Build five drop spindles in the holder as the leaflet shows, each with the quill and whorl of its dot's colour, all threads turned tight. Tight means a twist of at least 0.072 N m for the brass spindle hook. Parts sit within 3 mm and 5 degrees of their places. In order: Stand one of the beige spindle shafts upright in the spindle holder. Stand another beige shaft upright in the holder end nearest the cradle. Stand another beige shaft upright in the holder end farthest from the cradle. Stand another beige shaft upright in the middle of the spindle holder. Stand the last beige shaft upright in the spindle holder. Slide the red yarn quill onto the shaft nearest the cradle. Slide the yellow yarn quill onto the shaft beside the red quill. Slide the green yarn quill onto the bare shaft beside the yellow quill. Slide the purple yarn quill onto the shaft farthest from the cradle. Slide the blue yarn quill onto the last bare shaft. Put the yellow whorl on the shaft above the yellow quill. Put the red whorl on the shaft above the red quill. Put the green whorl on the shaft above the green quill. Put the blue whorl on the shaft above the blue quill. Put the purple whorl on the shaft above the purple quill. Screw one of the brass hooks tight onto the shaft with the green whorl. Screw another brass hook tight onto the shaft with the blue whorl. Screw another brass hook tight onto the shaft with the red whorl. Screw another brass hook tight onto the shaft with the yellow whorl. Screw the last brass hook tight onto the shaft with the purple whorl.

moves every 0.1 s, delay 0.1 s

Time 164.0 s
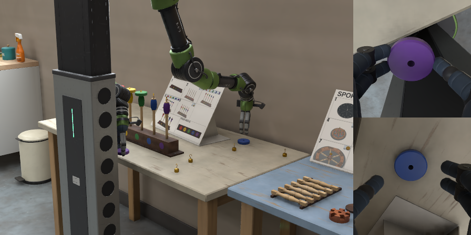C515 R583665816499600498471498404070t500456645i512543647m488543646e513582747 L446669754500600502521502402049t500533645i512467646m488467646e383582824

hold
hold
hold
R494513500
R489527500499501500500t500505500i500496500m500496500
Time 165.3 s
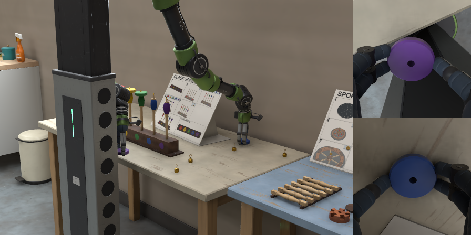C515 R581678817500600498469498405051t500466645i512534646m488534646e518579752 L446669754500600502521502402049t500533645i512467646m488467646e383582824

R499487499t500510499i500492499m500493500
R497474497500499500500t500511498i500491499m500492499
R490460492501497500500t500512498i500490499m500491499
R479452484501495500500t500513497i500489498m500490498
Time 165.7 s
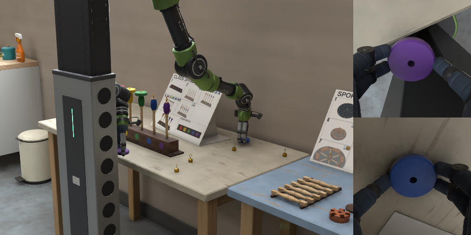C515 R581675817500600498469498405050t500467645i512534647m488533647e516580751 L446669754500600502521502402049t500533645i512468646m488467646e383582824

R468450477501493500500
R461452473501492500500t500514497i500487498m500489498
R457456471501491500500
R456458471501490500500t500515496i500486497m500488497
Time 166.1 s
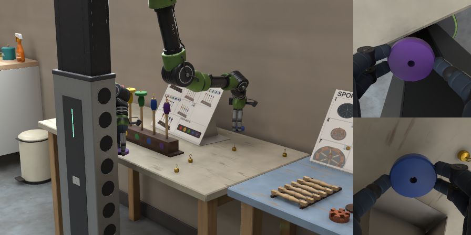C515 R572658810500600500476500403049t500467645i512534647m488533647e502586739 L446669753500600502521502402049t500533645i512468646m488467646e383582824

R454459472501490500500
R452460474500489500500
R450460478500489501500
R447461482500488501500
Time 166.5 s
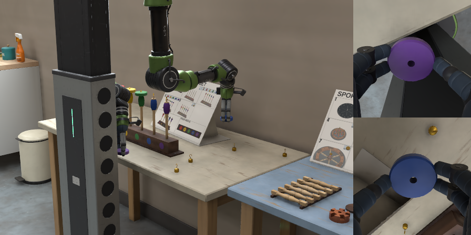C515 R556644800501600501488501401049t500467645i512534647m488533646e487588727 L446669754500600502521502402049t500533645i512468646m488467646e383582824

R445463488500488501500
R443465492500487500500
R443466497499487500500
R442467499499486500500
